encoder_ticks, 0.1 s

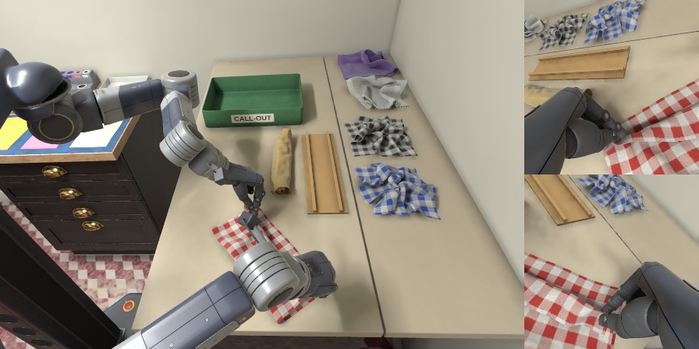R joints 27 80 -76 63 83 -65 7, 624 -77 41, -18 14 -97, 86 51 -9, 0, tips 15 38 126, 17 52 126, 6 45 63, -10 43 55, -22 42 51. L joints 32 82 -84 103 49 -95 106, 518 100 50, 5 -23 -97, -83 -56 9, 0, tips 17 -53 123, 25 -50 126, 4 -55 125, -10 -43 55, -22 -42 50. Torso joints 565. Base. Camera 602 -388 641, -7 71 -70, 100 4 -7
2352,2961,1186,2770,2995,1306,2128,0,15,38,126,17,52,126,6,45,63,-10,43,55,-22,42,51,2409,2979,1096,3225,2607,971,3249,0,17,-53,123,25,-50,126,4,-55,125,-10,-43,55,-22,-42,50,565,0,0,2048

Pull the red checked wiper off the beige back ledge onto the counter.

2332,2962,1174,2740,3002,1316,2119,0,17,62,116,21,31,116,6,45,63,-11,44,55,-21,42,51,2410,2966,1090,3198,2603,980,3250,0,17,-66,117,21,-39,122,5,-47,121,-11,-43,55,-22,-42,50,565,0,0,2048
